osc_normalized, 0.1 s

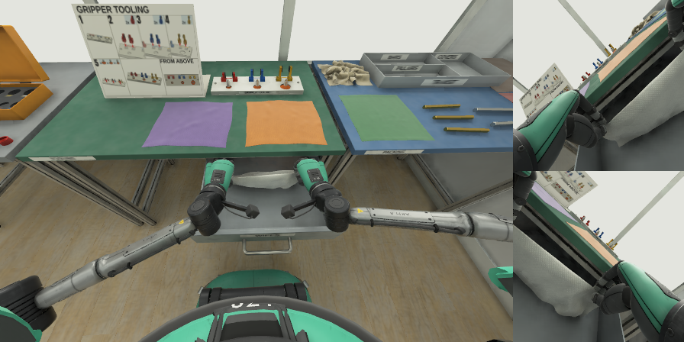R 463 -162 771, 51 -1 -86, 85 13 50, 0, tips 15 41 123, 19 56 126, 3 56 125, -12 50 122, -28 51 109. L 468 65 774, 51 -1 -86, -85 15 -51, 0, tips 15 -34 123, 20 -48 125, 3 -45 124, -13 -47 122, -27 -48 109. Base. Head -3 46. Camera 150 -4 1247, 57 -3 -82, -5 -100 1

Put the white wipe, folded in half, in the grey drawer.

[-0.033, 0.000, -0.011, 0.005, 0.043, 0.000, 1.00, 0.000, 0.000, 0.000, 0.000, 0.000, 0.000, 0.000, 0.000, 0.000, 0.000, 0.000, 0.000, 0.000, 0.000, 0.000, -0.032, -0.002, -0.010, 0.001, 0.040, 0.001, 1.00, 0.000, 0.000, 0.000, 0.000, 0.000, 0.000, 0.000, 0.000, 0.000, 0.000, 0.000, 0.000, 0.000, 0.000, 0.000, 0.000, 0.000, 0.000, 0.000, 0.000]
